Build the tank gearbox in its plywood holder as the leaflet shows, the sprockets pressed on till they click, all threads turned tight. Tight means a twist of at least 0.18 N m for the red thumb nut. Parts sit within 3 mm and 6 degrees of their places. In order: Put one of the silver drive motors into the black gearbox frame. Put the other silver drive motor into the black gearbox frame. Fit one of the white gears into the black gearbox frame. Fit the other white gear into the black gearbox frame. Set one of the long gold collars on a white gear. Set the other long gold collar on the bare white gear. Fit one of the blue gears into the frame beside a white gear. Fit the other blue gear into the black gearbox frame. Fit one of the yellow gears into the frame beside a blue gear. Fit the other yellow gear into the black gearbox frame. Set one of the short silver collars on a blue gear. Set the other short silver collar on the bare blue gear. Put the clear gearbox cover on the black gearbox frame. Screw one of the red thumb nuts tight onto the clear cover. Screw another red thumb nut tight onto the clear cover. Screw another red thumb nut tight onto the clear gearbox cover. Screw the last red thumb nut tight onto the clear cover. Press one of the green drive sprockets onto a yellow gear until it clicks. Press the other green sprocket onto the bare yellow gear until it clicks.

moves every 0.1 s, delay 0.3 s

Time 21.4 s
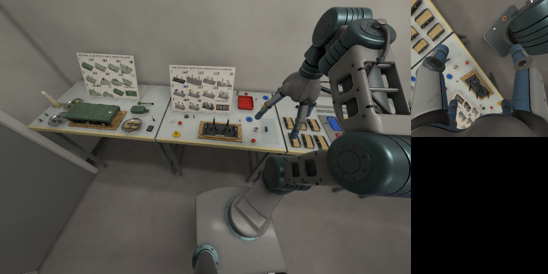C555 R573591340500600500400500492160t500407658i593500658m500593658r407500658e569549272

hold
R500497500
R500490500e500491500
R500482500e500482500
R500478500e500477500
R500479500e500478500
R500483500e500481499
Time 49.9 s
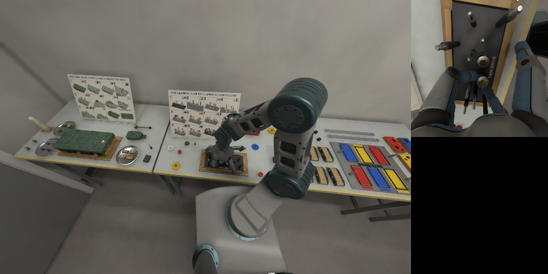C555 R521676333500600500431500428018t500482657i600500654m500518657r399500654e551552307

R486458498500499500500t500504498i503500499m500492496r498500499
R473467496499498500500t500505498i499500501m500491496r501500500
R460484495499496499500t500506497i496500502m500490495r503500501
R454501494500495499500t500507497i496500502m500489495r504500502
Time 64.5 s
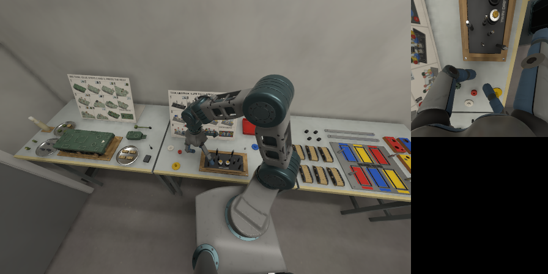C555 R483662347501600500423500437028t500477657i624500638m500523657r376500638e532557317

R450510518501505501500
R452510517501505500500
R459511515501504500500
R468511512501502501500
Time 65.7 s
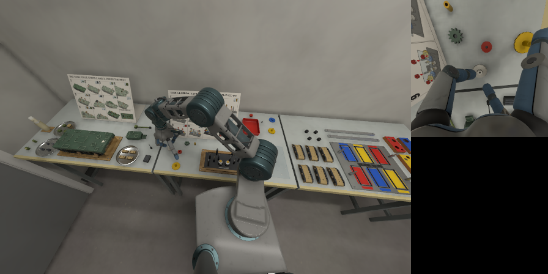C555 R445674360500600500416500446028t500477657i624500638m500523657r376500638e501574330

R500515499
R500519499
R500518500e496513503
R500515500
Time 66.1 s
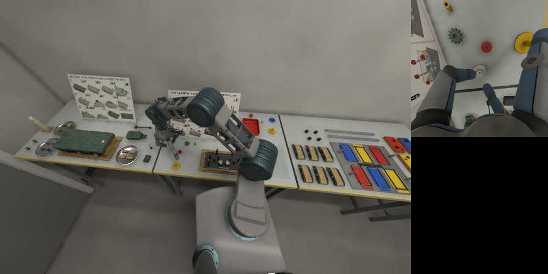C555 R445676360500600500416500446028t500477657i624500638m500523657r376500638e500575330

R501511500t500505500m500496500
R500506500
Rm500496500
Rt500505500m500496500
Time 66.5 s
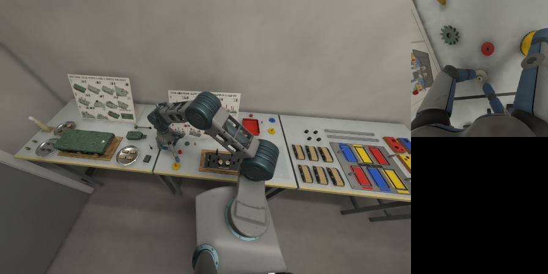C555 R445683360500600500416500446028t500477657i624500638m500523657r376500638e499580331

Rm500496500
Rt500501499m500498499
Rt500504497i498500502m500493496r501500501
Rt500507496i495500505m500489494r505500504
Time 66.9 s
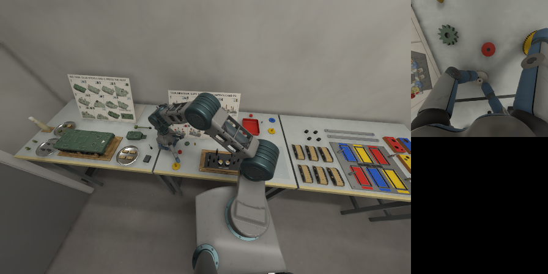C555 R445684360500600500416500446019t500481657i624500638m500519657r376500638e499580331

R500499500t500508496i493500506m500488494r507500506
R500493500i493500506r507500506
R501484500500501500500i493500506r507500505
R508473497500502500500i493500505r507500505
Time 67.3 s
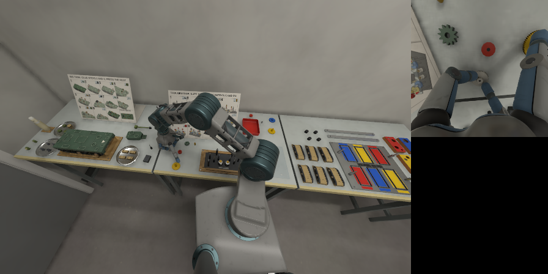C555 R445684360500600500416500446019t500482657i620500642m500519657r380500642e499580331

R517467495500504500500i493500505r507500505
R533472491500512500500r507500505
R546480487499520500500i494500504r507500505
R552487485499525500500i495500503r507500504
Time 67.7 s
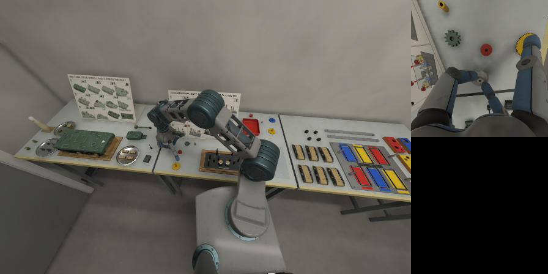C555 R448674359500600501414500449019t500482657i612500648m500519657r388500648e504573329

R553489484499526500500r504500502
R553491484499526499500i497500502
R554491484499525499500i496500502r503500501
R554491485500525499500r504500502
